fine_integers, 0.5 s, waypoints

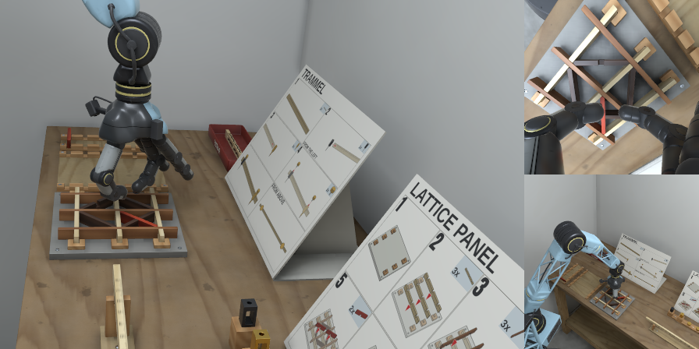R 528 -327 52, 0 -1 -100, 90 43 0, 19, tips 0 -23 159, 30 125 157, 0 20 161, -30 125 157. Camera 115 -1386 569, 51 78 -38, 86 -50 11
52755,-32714,5210,16812,26492,-65,1924,0,-2271,15853,3034,12451,15721,0,1983,16086,-3034,12497,15675

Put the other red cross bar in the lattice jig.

53618,-13774,5518,20758,23574,-47,1657,0,-2190,15856,3034,12445,15732,0,1840,15997,-3034,12495,15709
